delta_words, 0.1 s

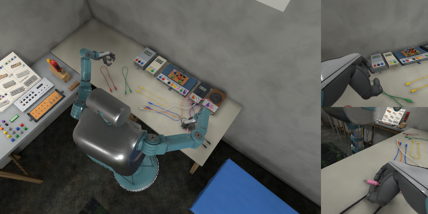R 161 1529 539, -4 87 -50, -92 15 35, 9, tips 18 29 107, 18 63 107, 6 43 74. L -411 1262 1002, 44 87 -23, -47 0 -88, 9, tips 17 -30 106, 18 -64 108, 6 -43 74. Base. Camera 1527, -3 90 44, 100 3 0

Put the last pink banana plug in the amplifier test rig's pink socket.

R right 1 down 2 tipaway 0 close 2t500503500i499499502m500500500 L right 1 open 1t500500500i500500500m500500500 B500500500
